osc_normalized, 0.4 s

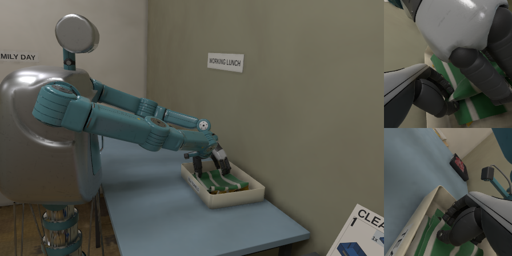R 561 119 32, 12 10 -99, 0 99 10, 21, tips 15 29 124, 21 65 125, 4 65 126. L 673 126 34, 28 13 -95, -34 94 3, 20, tips 16 -29 124, 21 -64 126, 4 -64 126. Base. Camera 234 -1094 551, 22 94 -24, 97 -22 5

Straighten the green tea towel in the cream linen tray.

[0.004, -0.036, -0.009, -0.066, -0.011, 0.001, 0.85, 0.001, 0.030, 0.000, 0.000, -0.039, 0.000, 0.000, -0.045, 0.000, 0.005, -0.036, -0.006, -0.020, -0.010, -0.001, 0.93, -0.002, -0.035, 0.000, 0.000, 0.051, 0.002, 0.000, 0.047, 0.001, 0.000, 0.000, 0.000]
